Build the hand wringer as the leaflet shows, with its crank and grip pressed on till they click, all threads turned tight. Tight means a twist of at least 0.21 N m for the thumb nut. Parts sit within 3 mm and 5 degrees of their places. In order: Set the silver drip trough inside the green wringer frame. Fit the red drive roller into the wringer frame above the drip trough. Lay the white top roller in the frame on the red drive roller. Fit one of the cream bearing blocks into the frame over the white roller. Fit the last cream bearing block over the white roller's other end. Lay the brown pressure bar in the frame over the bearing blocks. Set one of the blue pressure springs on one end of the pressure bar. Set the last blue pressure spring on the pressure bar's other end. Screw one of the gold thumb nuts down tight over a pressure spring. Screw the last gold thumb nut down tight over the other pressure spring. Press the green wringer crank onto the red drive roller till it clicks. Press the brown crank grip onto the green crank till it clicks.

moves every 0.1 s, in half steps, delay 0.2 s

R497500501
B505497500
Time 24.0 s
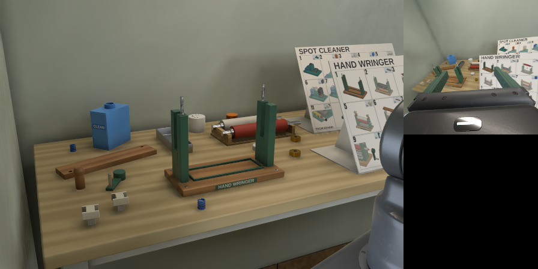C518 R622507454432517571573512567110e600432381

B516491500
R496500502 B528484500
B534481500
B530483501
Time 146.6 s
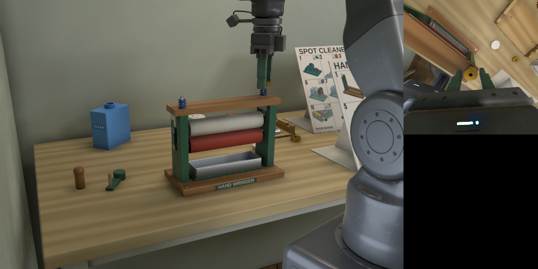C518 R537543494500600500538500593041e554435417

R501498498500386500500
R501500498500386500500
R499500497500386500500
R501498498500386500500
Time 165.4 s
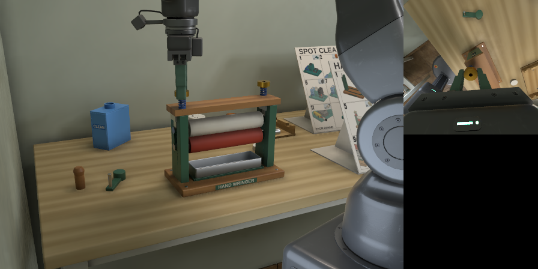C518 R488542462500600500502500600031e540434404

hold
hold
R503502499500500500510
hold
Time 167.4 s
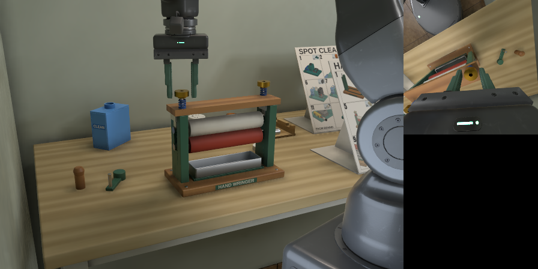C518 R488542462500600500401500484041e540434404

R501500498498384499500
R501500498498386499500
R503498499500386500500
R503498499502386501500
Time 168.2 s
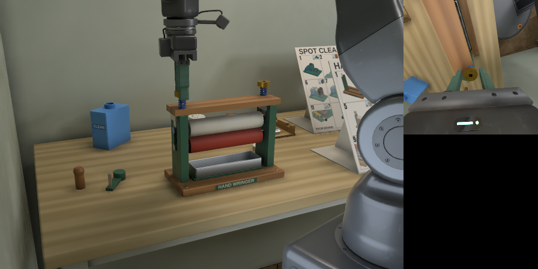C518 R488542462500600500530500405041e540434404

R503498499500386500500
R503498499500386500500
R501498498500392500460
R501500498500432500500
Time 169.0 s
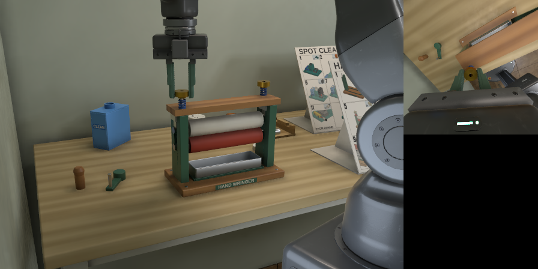C518 R488542462500600500600500500030e540434404

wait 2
R503498499500546500500
R503498499500594500500
R503498499500614500500
R503498499502614501500
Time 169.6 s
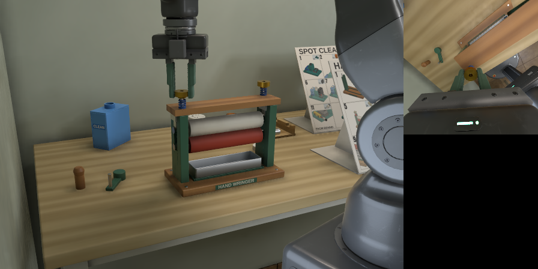C518 R488542462500600500599500487030e540434404

R503498499502614501500
R503498499500614500500
R501498498500616500500
R503498499500616500500
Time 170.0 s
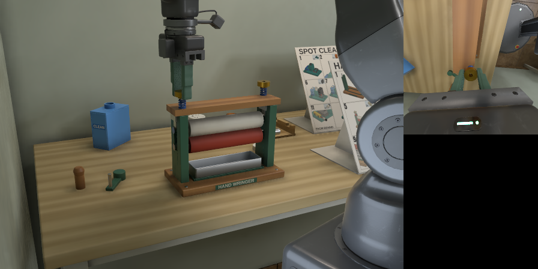C518 R488542462500600500555500417029e540434404

R503498499500614500500
R503498499500614500500
R503498499500614500500
R502498501500616500500
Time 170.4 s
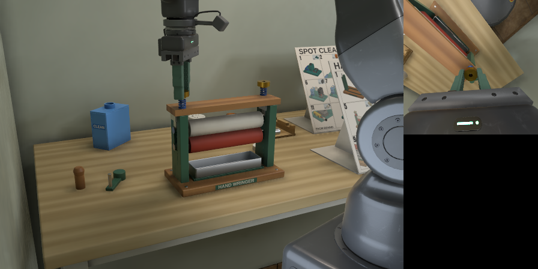C518 R488542462500600500463500407029e540434404

R502498501500616500500
R502498501500614500500
R502498501500614500500
R502498501500614500500
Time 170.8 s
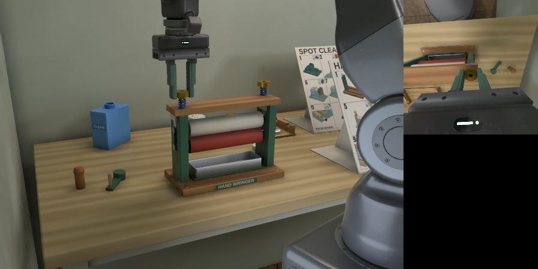C518 R488543462500600500405500468029e540434404

R502498501500614500500
R503498499500616500500
R503498499500616500500
R503498499500614500500
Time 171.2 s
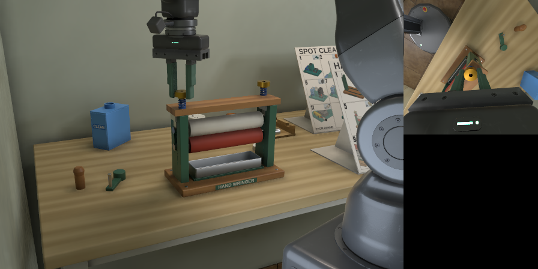C518 R488543462500600500414500550029e540434404

R503498499500614500500
R503498499500616500500
R503498499500616500500
R503498499500606500512
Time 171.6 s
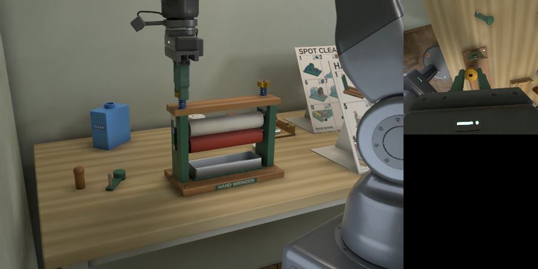C518 R488543462500600500482500598029e540434404

R503498499500566500500
R503498499500524500500
hold
hold
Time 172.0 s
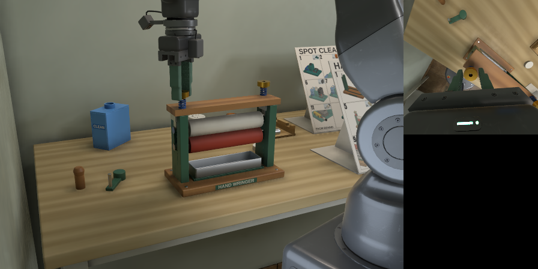C518 R488543462500600500543500591041e540434404

hold
R501500498500452500500
R503500499500404500500
R503498499500386500500
R501498498500386500500
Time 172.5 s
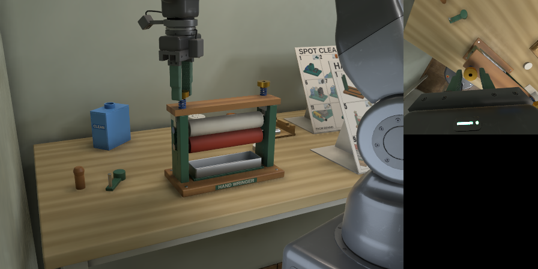C518 R488543462500600500530500595041e540434404

R501498498500386500500
R501500498500386500500
R503500499500386500500
R503498499500386500500
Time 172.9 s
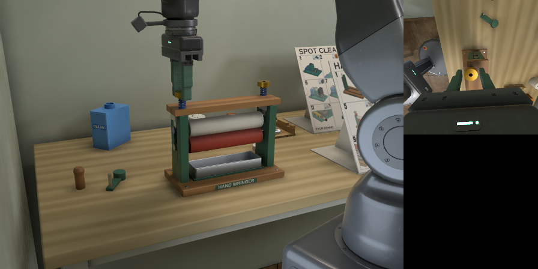C518 R488543462500600500448500585041e540434404

R503498499500386500500
R501498498500386500500
R501500498500384500500
R500500500500384500500
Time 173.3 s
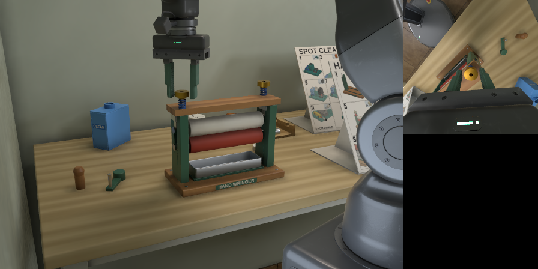C518 R488543462500600500404500527041e540434404

R502498501500386500500
R503498499500386500500
R501498498500386500500
R501498498500386500500
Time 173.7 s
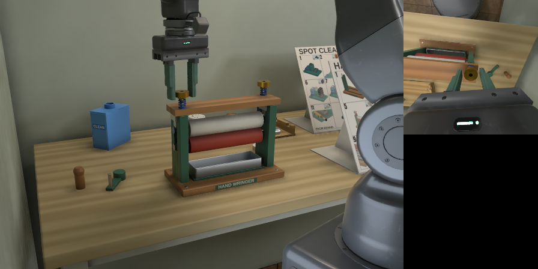C518 R488543462500600500423500436041e540434404

R501500498500386500500
R503500499500386500500
R503498499500384500500
R503498499500384500500
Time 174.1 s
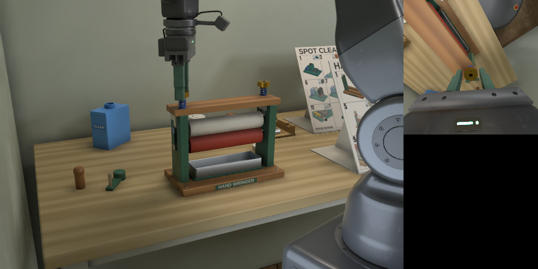C518 R488543462500600500498500400041e540434404

R501498498500386500500
R501500498500386500500
R501500498500386500500
R503498499500394500460
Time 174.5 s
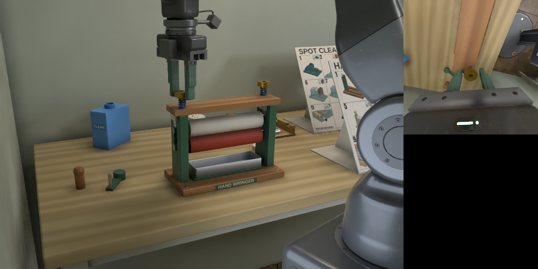C518 R488543462500600500575499434041e540434404

R503498499500432500500
hold
hold
hold
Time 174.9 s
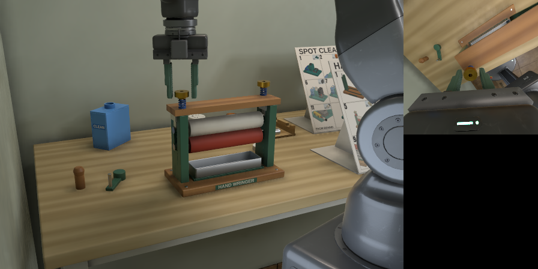C518 R488543462501600500600499499041e540434404

hold
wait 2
R503500499500548500500
R503498499502596501500
R503498499502612501500
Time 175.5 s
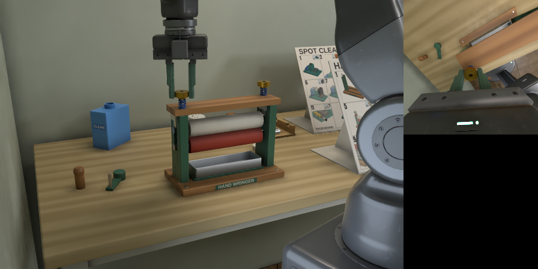C518 R488543462501600500600499500031e540434404

R503498499500614500500
R503498499500614500500
R503498499502614501500
R503498499502614501500
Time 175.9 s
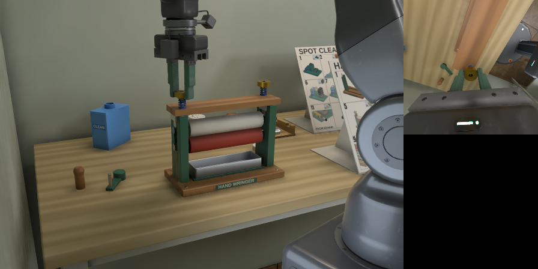C518 R488543462501600500571499430031e540434404

R503498499500616500500
R503498499500616500500
R503498499502614501500
R503498499500614500500
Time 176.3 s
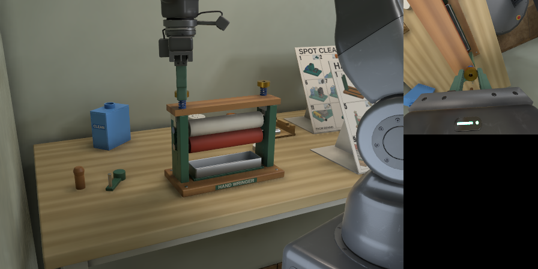C518 R488543462500600499494499400031e540434404

R503498499500614500500
R503498499501614498500
R503498499500616500500
R503498499500616500500
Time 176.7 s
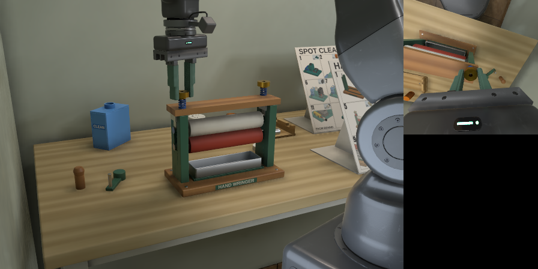C518 R488543462500600500420500439031e540434404

R503498499501614498500
R503498499500614500500
R503498499500614500500
R503498499500614500500
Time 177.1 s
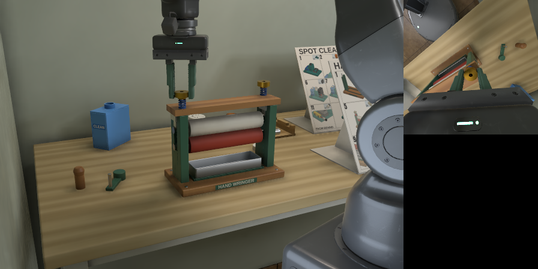C518 R488543462500600500402500521031e540434404

R503498499500616500500
R503498499500616500500
R503498499500614500500
R503498499500614500500
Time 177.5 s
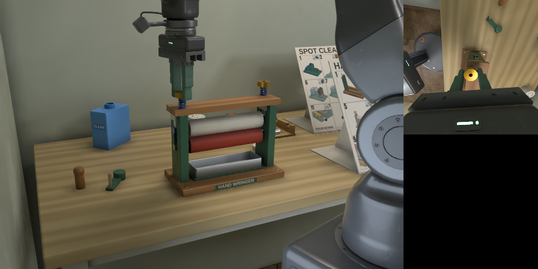C518 R488543462500600500452500588031e540434404

R503498499500608500510
R503498499500568500500
hold
hold
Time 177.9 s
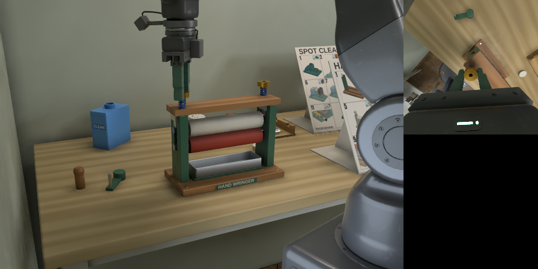C518 R488543462500600500524500597031e540434404

R501500498500500500500
hold
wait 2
R503498499500452500500
R503498499500404500500
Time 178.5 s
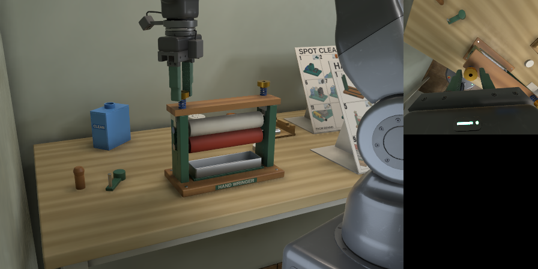C518 R488543462500600500543500590041e540434404

R503498499500386500500
R501500498500386500500
R501500498500386500500
R501498498500386500500
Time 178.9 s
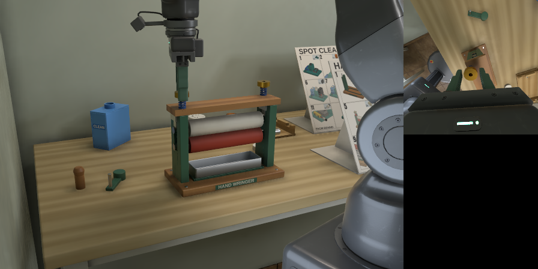C518 R488543462500600500477500597041e540434404

R503498499500386500500
R503498499500386500500
R502500501500386500500
R500498500500384500500
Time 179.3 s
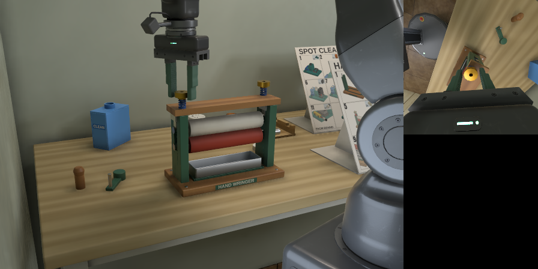C518 R488543462500600500412500547041e540434404

R501498498500384500500
R501498498500386500500
R503500499500386500500
R503500499500386500500
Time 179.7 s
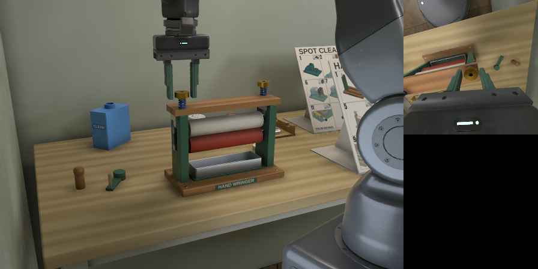C518 R488543462500600500404500473041e540434404

R501498498500386500500
R501498498500386500500
R501500498500386500500
R503500499500384500500
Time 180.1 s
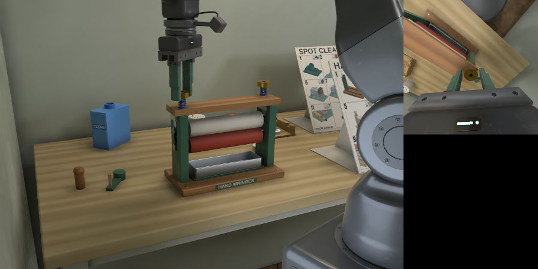C518 R488543462500600500457500410041e540434404

R503498499502384501500
R501498498502386501500
R501498498500386500500
R501498498500386500500
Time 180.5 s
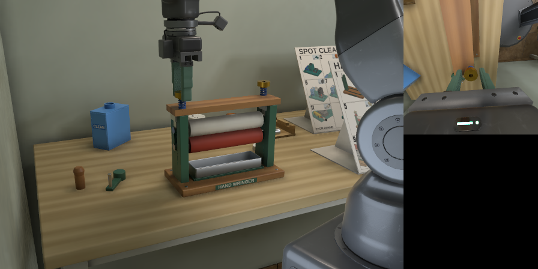C518 R488543462500600500550500413041e540434404

R502500501500386500500
R503500499500394500460
R503498499500432500500
R501498498
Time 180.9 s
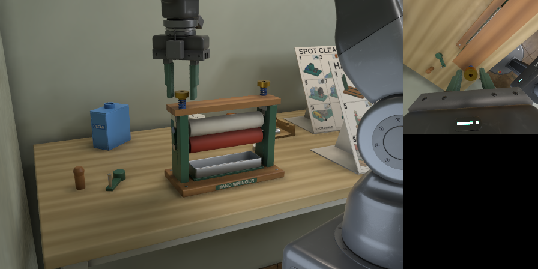C518 R488543462500600500596500471041e540434404

hold
hold
hold
R503498499500548500500
R503498499500596500500
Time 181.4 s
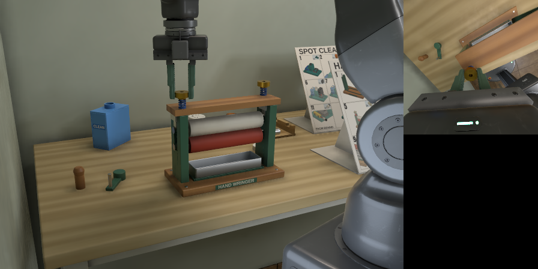C518 R488543462500600500600500500029e540434404

R503498499500612500500
R503498499500614500500
R503498499500614500500
R503498499500614500500
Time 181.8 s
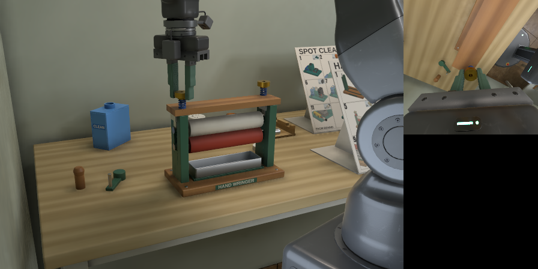C518 R488543462500600500579500438029e540434404

R503498499501616498500
R503498499501616498500
R503498499500614500500
R503498499500614500500
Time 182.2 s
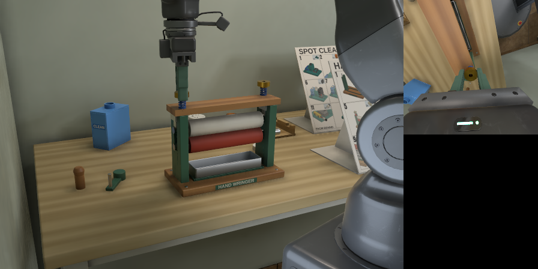C518 R488543462500600500504500400029e540434404

R503498499500614500500
R503498499500614500500
R502498501500616500500
R502498501500616500500
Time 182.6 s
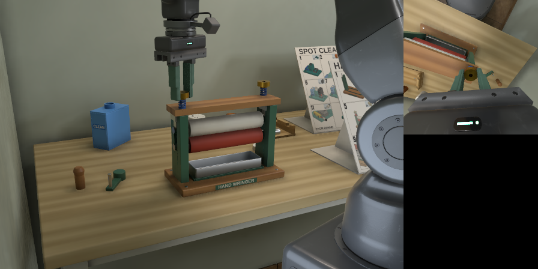C518 R488543462500600500428500431029e540434404

R502498501500614500500
R502498501500614500500
R503498499500614500500
R503498499500616500500
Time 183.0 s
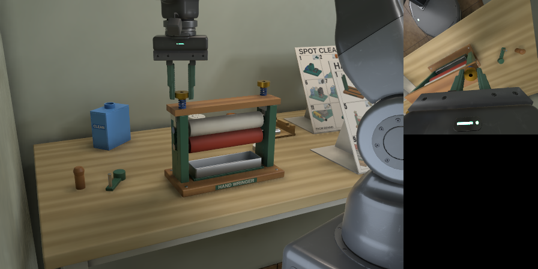C518 R488543462500600500401500510029e540434404

R503498499500616500500
R503498499500614500500
R503498499500614500500
R503498499500614500500
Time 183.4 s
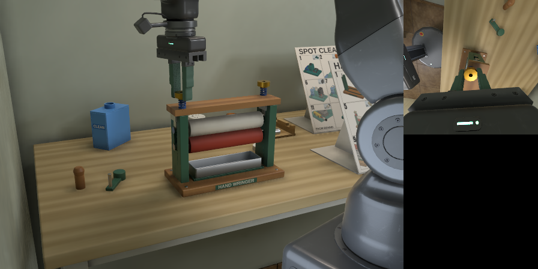C518 R488543462500600500435500576029e540434404

R503498499500614500500
R503498499500608500512
R503498499500568500500
R503498499500524500500
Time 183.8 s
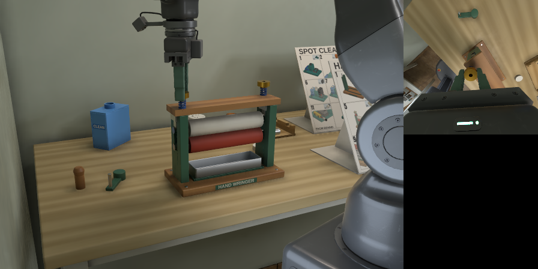C518 R488543462500600500524500597029e540434404

hold
hold
hold
R501500498500452500500
R501500498500404500500
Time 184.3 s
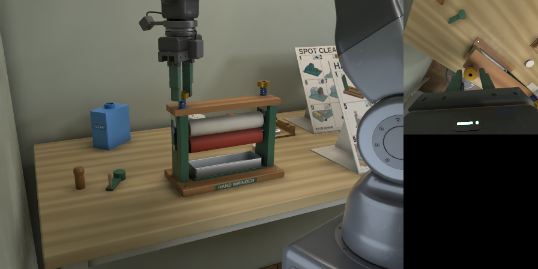C518 R488543462500600500543500590041e540434404

R503498499500388500500
R503498499500386500500
R503498499500386500500
R501500498500386500500
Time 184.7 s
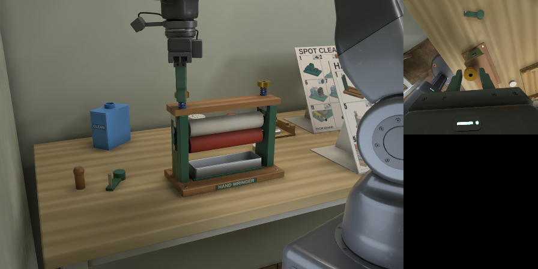C518 R488543462500600500499500600041e540434404

R501500498500386500500
R501498498500384500500
R503498499500384500500
R503498499500386500500
